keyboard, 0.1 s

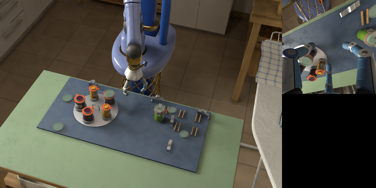R 0 1389 1396, -1 100 0, 34 0 -94, 81, tips 0 -49 146, 42 24 147, -42 24 147. Base. Camera 1537, 2 72 70, 100 -3 0

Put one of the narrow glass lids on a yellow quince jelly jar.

> d23 r2 s2 q2
